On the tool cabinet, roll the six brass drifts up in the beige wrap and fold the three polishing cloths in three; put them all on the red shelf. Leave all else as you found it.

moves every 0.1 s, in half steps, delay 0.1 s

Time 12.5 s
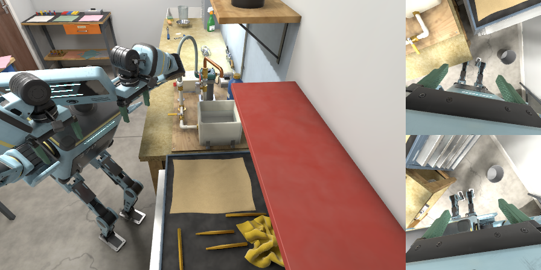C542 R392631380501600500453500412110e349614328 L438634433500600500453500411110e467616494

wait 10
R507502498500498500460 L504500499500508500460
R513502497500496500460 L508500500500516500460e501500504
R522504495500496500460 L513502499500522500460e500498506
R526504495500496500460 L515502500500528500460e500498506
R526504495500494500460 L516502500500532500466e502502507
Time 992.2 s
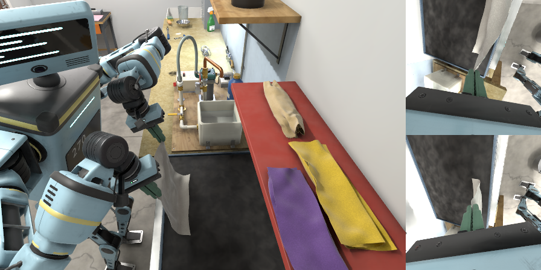C542 R469638343537592511411538474002e413625279 L465638398539592503408539494002e455582472

R469512498499500504500 L470510496498500506500
R469512498498500508500 L468512498500500506500
R469508498497500510500 L468510498500500508500
R468508498497500510500e487486493 L468508498500500508500
R468506498498500508500e482478489 L468506498499500510500
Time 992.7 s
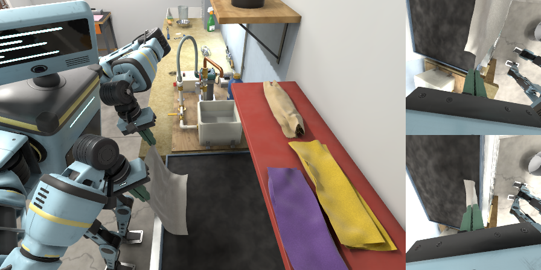C542 R460641343531595509409533474002e410624277 L456641397533594503406533494002e455583470

R468504498497500510500e487482493 L466506497499500510500
R466504497497500512500 L468506498499500510500
R469502498497500510500 L471502499499500510500
R476502498498500508500 L475502500500500508500
R482502497498500506500 L480500499498500506500
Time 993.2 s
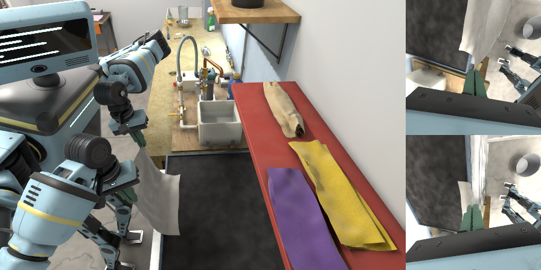C542 R451642342523597507407524473002e407622276 L448642396525597502403525493002e456584469

R486500498498500506500e495490497 L486500498498500506500
hold
hold
hold
hold
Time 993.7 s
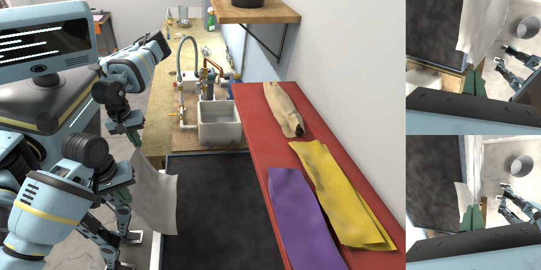C542 R449642342520598506406521473002e407620275 L446642396522598501403522493002e456585469

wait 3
R508502502501500498500 L506502500501500498500
R516504502501500496500 L514502502
R522504502501500496500 L522502502501500496500
R526502503501500496500 L529502501499500496500
R531502502502500494500 L531502502500500494500
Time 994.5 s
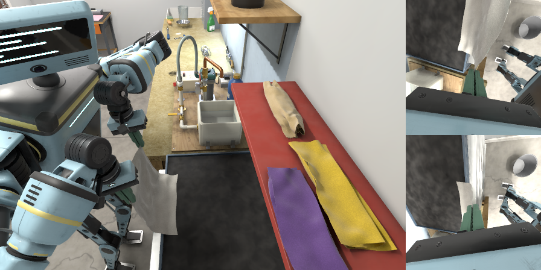C542 R453643342523597507407524473002e408621276 L449642396524597502403524493002e456585470

R532502502502500494500 L532502502502500494500
R531502502502500494500 L532500502500500494500
R531502502502500494500 L532502502500500494500
R532502502502500492500 L532502502500500492500
R532502502502500492500 L531502502500500492500
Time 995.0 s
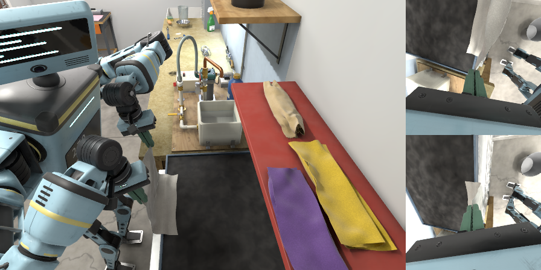C542 R461643343528596508408529473002e411623277 L458643397529596502405530493002e457586472

R532502502502500492500 L531502502500500492500
R532504502502500492500 L532504502502500494500e498496499
R531508502502500492500 L531508502502500494500
R526514503502500494500 L527512501500500494500
R524518502502500494500 L524516502500500494500
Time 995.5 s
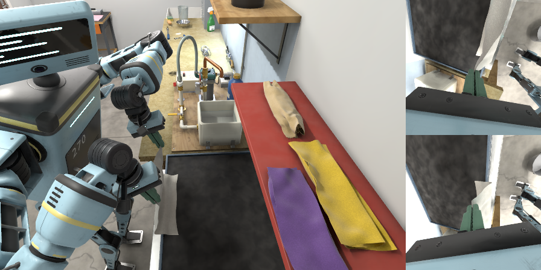C542 R470644344534593510410536474002e413625279 L466644398536593503407536494002e457586472

R522520502502500494500 L524520502500500494500
R520522501 L522522502
R520524501501500496500 L520524501501500496500
R520524501501500496500 L520524501501500496500
R520524501501500496500 L518524501499500496500
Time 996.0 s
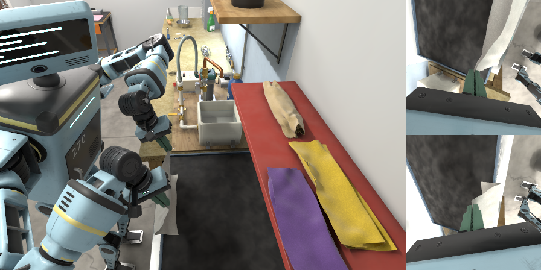C542 R476650344538592511412539474002e413628279 L473650398540592503409540494002e458590472

R518524501501500496500 L518524501
R516524502501500496500e498504499 L516524502501500498500
R512522501 L514522502501500498500
R510518501501500498500 L510520501
R508516500501500498500 L506516500501500498500
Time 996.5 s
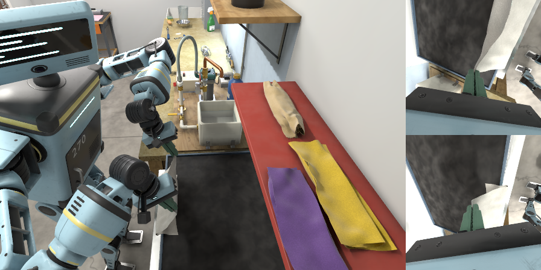C542 R481657344540591512413542475002e413630279 L477657399542591503409542494002e460594472

R506510500 L506510500
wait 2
R500500500
hold
L500502500
R498502499 L498504499
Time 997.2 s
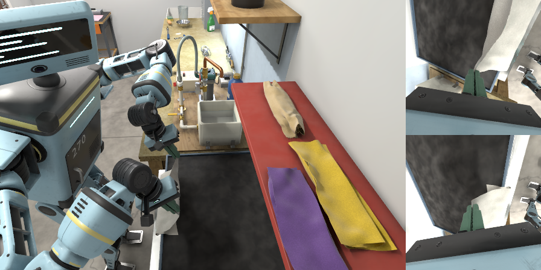C542 R482659344541591512413542475002e413631280 L478658399543590503410543494002e460594472

R496504499 L496504501
R494506500 L492506500
R492506500 L492508500
R490508499 L490508499
R490506499 L490506499
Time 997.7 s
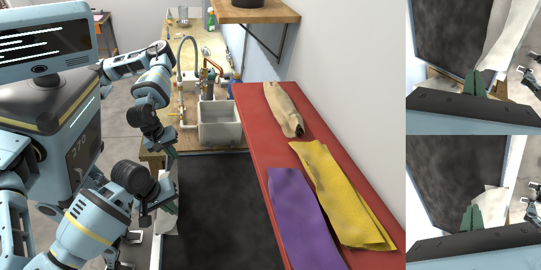C542 R480660344541591512413543475002e411631279 L476660398543590503410543494002e460595472

R490506499 L490506499
R492504498 L492504500
R494502498 L494502498499500502500
R496502501 L494502498
hold
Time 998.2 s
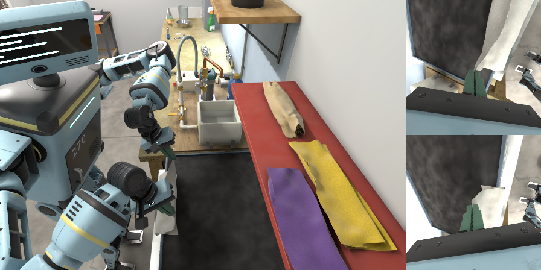C542 R478661344541590512413543475002e410631278 L474661398542591503409542494002e460595471

hold
hold
R504500499 L506500502501500498500
R510502501 L512502501e498494499
R515506500 L518504501
R516508500501500498500 L518508501499500498500
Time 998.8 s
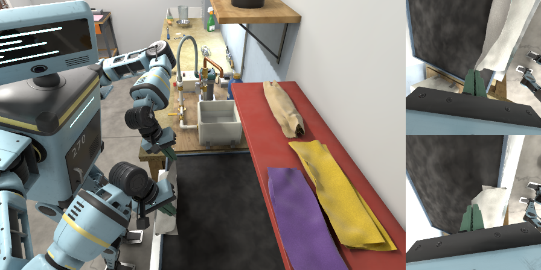C542 R480662344541591512413542475002e411632279 L476662398543590503410543494002e460595471

R516514500501500496500 L518514503499500496500
R514518502502498494500 L512518501500500494500
R506520502502496492500 L506518500500500492500
R498518499503494488500 L498518499501500490500
R488514497505494489500 L490514499501500488500
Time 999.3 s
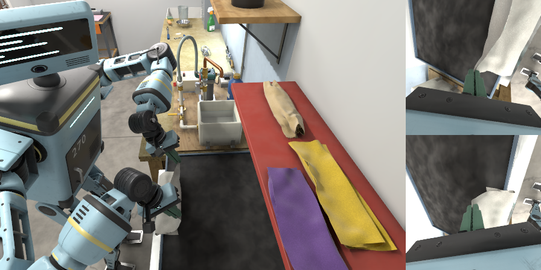C542 R482666344546588514416548473002e409634278 L479666399548588503413548494002e461597470

R482508497505494489500 L482508499501500488500
R480504499505494489500 L480504499501500488500
R480504499503494488500 L480506499501500490500
R480508499503494490500 L480508499501500490500
R482508499504494491500 L480508499501500490500
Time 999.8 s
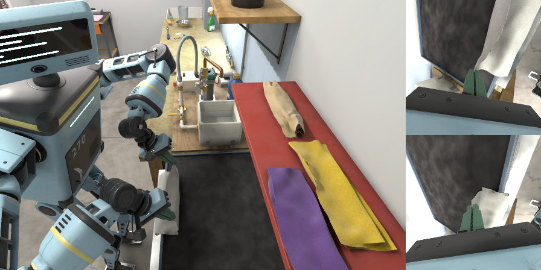C542 R477668344554582520423557471002e399634273 L474668398557582504418558494002e460597466

R482508499504494491500 L480508499501500490500
R480508499504494491500 L482508499501500490500
R482510499504496493500 L482512499503500490500
R482510499504496493500 L482512497502500492500e495498474
R482512499504494491500 L482512497500500492500
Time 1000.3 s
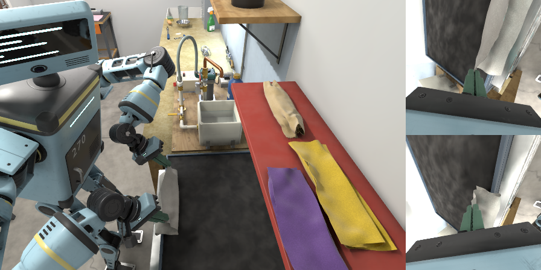C542 R472671344559577526429564470002e390633270 L468671398565576505424565495002e459597460

R482512499503494490500 L482510499500500492500
R482514499502494492500 L482514499500500492500
R484512500504496493500 L484512498500500492500
R485512500503496495500 L485512500502500492500
R485510500503496495500 L488510499502500494500
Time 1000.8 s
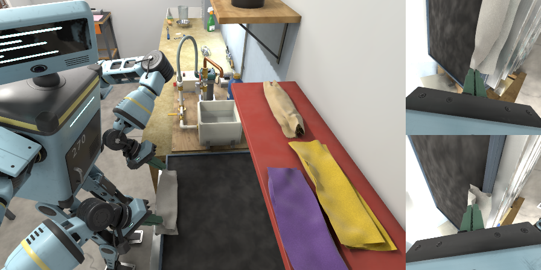C542 R467674343563571531436570469002e382631268 L464674398570571505429570495002e458599454

R490506499 L490508499501500496500
R494506498501498498500 L494506500
R498504499501498498500 L498504499501500498500
L500502500
hold
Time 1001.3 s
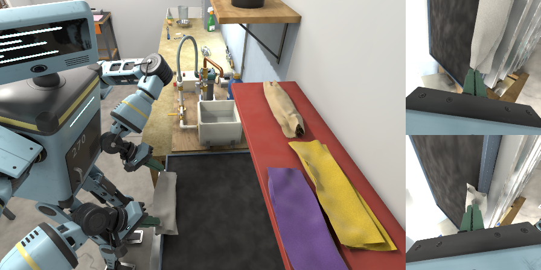C542 R466676343564569533438572468002e379630268 L462676398572569505431572496002e458600452

hold
R500500500500500500532 L500500500500500500532
hold
hold
hold
hold
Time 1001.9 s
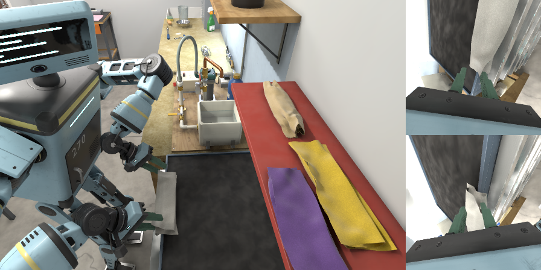C542 R466676343564569533438572468034e379630268 L462676398572569505431572496034e458600452

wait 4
Le508524508
Le514540516
Le512538516
L500498500498500499500
Re498512501
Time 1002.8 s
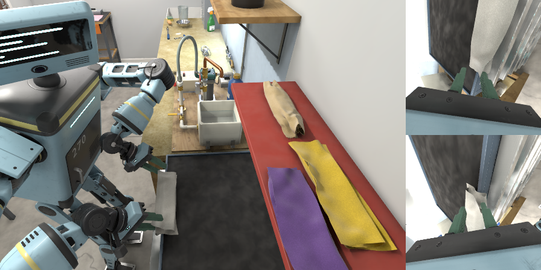C542 R466676343564569533438572468034e379630268 L462676398572569505431572496034e460607454

hold
Re495520503
hold
Re497522505
Re496530507
